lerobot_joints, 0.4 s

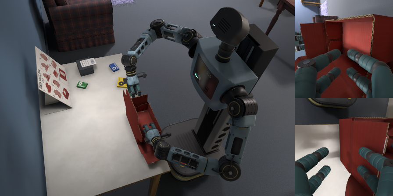R joints 42 69 -59 114 94 -67 -56, 405 -203 752, -1 47 -88, -1 88 47, 50, tips 19 -33 131, 19 33 131, -19 33 131, -19 -33 131. L joints 18 40 -42 103 97 -55 -70, 402 22 731, 0 -88 -48, 1 48 -88, 10, tips 19 13 131, 19 -13 131, -19 -13 131, -19 13 131. Torso joints 580. Base. Camera 679 622 1839, -25 -57 -79, -94 34 5
{"right_j1.pos": 42.5, "right_j2.pos": 69.2, "right_j3.pos": -58.5, "right_j4.pos": 113.6, "right_j5.pos": 93.8, "right_j6.pos": -66.6, "right_j7.pos": -56.1, "right_grip.pos": 44, "right_thumb_x.pos": 18.7, "right_thumb_y.pos": -33.0, "right_thumb_z.pos": 131.0, "right_index_x.pos": 18.6, "right_index_y.pos": 32.9, "right_index_z.pos": 131.2, "right_middle_x.pos": -18.6, "right_middle_y.pos": 32.7, "right_middle_z.pos": 131.3, "right_ring_x.pos": -18.6, "right_ring_y.pos": -33.0, "right_ring_z.pos": 131.1, "left_j1.pos": 17.9, "left_j2.pos": 40.2, "left_j3.pos": -42.4, "left_j4.pos": 102.7, "left_j5.pos": 96.8, "left_j6.pos": -54.7, "left_j7.pos": -69.8, "left_grip.pos": 9, "left_thumb_x.pos": 18.9, "left_thumb_y.pos": 13.1, "left_thumb_z.pos": 131.2, "left_index_x.pos": 18.6, "left_index_y.pos": -13.2, "left_index_z.pos": 131.3, "left_middle_x.pos": -18.6, "left_middle_y.pos": -13.4, "left_middle_z.pos": 131.2, "left_ring_x.pos": -18.6, "left_ring_y.pos": 12.6, "left_ring_z.pos": 130.9, "t1.pos": 580.4, "forward.pos": 0.0, "left.pos": 0.0, "turn_left.pos": 0.0}

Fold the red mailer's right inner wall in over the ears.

{"right_j1.pos": 50.0, "right_j2.pos": 50.4, "right_j3.pos": -67.8, "right_j4.pos": 114.7, "right_j5.pos": 69.6, "right_j6.pos": -81.6, "right_j7.pos": -32.3, "right_grip.pos": 45, "right_thumb_x.pos": 18.7, "right_thumb_y.pos": -32.9, "right_thumb_z.pos": 131.1, "right_index_x.pos": 18.6, "right_index_y.pos": 33.3, "right_index_z.pos": 131.5, "right_middle_x.pos": -18.6, "right_middle_y.pos": 33.0, "right_middle_z.pos": 131.4, "right_ring_x.pos": -18.6, "right_ring_y.pos": -32.9, "right_ring_z.pos": 131.1, "left_j1.pos": 17.5, "left_j2.pos": 39.7, "left_j3.pos": -42.3, "left_j4.pos": 101.8, "left_j5.pos": 97.4, "left_j6.pos": -54.7, "left_j7.pos": -71.0, "left_grip.pos": 12, "left_thumb_x.pos": 17.9, "left_thumb_y.pos": 17.1, "left_thumb_z.pos": 132.2, "left_index_x.pos": 18.6, "left_index_y.pos": -13.1, "left_index_z.pos": 131.4, "left_middle_x.pos": -18.6, "left_middle_y.pos": -13.3, "left_middle_z.pos": 131.3, "left_ring_x.pos": -18.6, "left_ring_y.pos": 19.7, "left_ring_z.pos": 132.9, "t1.pos": 580.0, "forward.pos": 0.0, "left.pos": 0.0, "turn_left.pos": 0.0}
